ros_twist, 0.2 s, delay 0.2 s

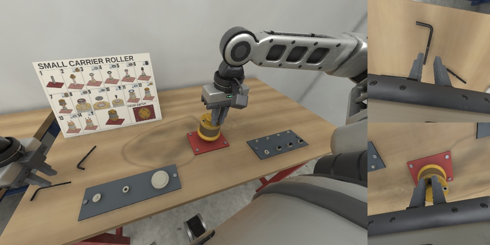R 321 -264 148, 0 -1 -100, 20 98 -1, 14. L 425 259 48, 0 0 -100, 97 -26 0, 22. Base. Camera 113 -37 421, 64 -32 -70, -45 -89 0

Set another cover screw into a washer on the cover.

right_twist: {linear: {x: -0.121, y: -0.199, z: -0.062}, angular: {x: 0.01, y: 0.01, z: -0.71}}
right_gripper: {position: 0.014}
left_twist: {linear: {x: 0.000, y: 0.000, z: 0.000}, angular: {x: 0.00, y: 0.00, z: 0.00}}
left_gripper: {position: 0.022}
cmd_vel: {linear: {x: 0.000, y: 0.000}, angular: {z: 0.00}}
